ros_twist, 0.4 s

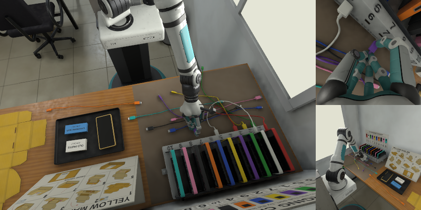R 634 255 842, 63 0 -78, -17 -98 -14, 0, tips 0 -9 146, 41 -14 146, 6 -3 148, 0 6 150, -7 -2 151. Base. Camera 803 66 1599, -38 6 -92, 20 98 -2

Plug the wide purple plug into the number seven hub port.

twist: {linear: {x: 0.030, y: 0.001, z: -0.009}, angular: {x: 0.08, y: 0.00, z: 0.06}}
gripper: {position: 0.003}
thumb: {thumb_x: 0.000, thumb_y: 0.000, thumb_z: 0.000}
index: {index_x: 0.000, index_y: 0.000, index_z: 0.000}
middle: {middle_x: 0.000, middle_y: 0.000, middle_z: 0.000}
ring: {ring_x: 0.000, ring_y: 0.000, ring_z: 0.000}
little: {little_x: 0.000, little_y: 0.000, little_z: 0.000}
cmd_vel: {linear: {x: 0.000, y: 0.000}, angular: {z: 0.000}}
